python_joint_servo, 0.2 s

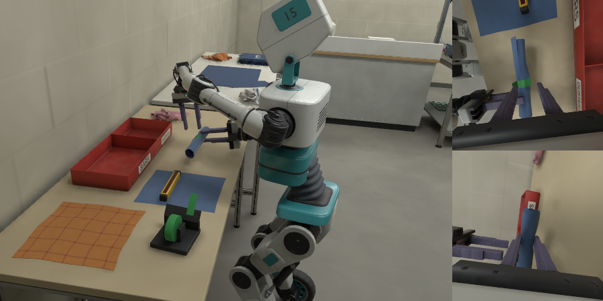R joints 74 48 -124 135 -36 -80 21, 477 -121 75, 95 26 -17, -17 -5 -98, 31. L joints 104 -9 -102 44 119 -94 -24, 505 -61 138, -16 -5 -99, 95 25 -17, 51. Torso joints 293. Base. Camera -272 1360 770, 36 -84 -42, -91 -41 5
right.servo_j([1.291, 0.839, -2.164, 2.348, -0.624, -1.396, 0.361])
right.gripper.move(0.031)
left.servo_j([1.809, -0.155, -1.779, 0.765, 2.070, -1.640, -0.417])
left.gripper.move(0.051)
torso.move(0.293)
base.move(0.000, 0.000, 0.000)

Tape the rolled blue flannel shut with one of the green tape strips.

right.servo_j([1.293, 0.844, -2.164, 2.351, -0.625, -1.393, 0.364])
right.gripper.move(0.025)
left.servo_j([1.810, -0.156, -1.780, 0.765, 2.069, -1.641, -0.416])
